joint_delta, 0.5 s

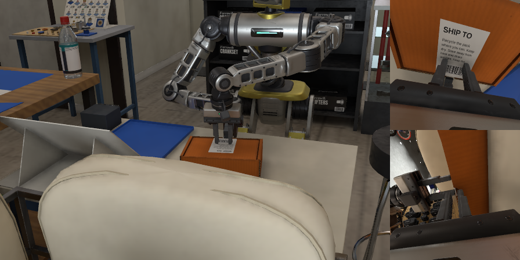R joints 16 34 -71 119 123 66 -4, 423 -69 79, 99 14 -10, -10 -1 -99, 13. L joints 84 -7 -95 48 -84 87 -117, 490 -62 89, -15 -2 -99, 15 -99 0, 32. Torso joints 325. Base. Camera 1684 283 640, -87 -32 -38, -33 94 -4

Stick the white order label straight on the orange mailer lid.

R500500500500500500500500 L494442505346509523404500 B500500500
